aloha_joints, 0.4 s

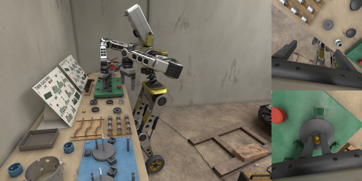R joints 106 22 -118 109 -82 65 136, 381 -58 71, -1 0 -100, 81 59 0, 21. L joints 102 84 -84 134 -76 102 -113, 290 310 205, 0 0 -100, 27 -96 0, 110. Torso joints 430. Base. Camera 546 1205 571, -30 -87 -40, -95 33 1
[1.783, 1.469, -1.458, 2.333, -1.329, 1.784, -1.976, 1.00, 1.842, 0.375, -2.061, 1.896, -1.432, 1.128, 2.370, 0.19, 0.430, 0.000, 0.000, 0.000]

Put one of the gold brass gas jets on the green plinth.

[1.783, 1.468, -1.458, 2.333, -1.328, 1.784, -1.975, 1.00, 1.865, 0.364, -2.084, 1.896, -1.416, 1.111, 2.839, 0.33, 0.430, 0.000, 0.000, 0.000]
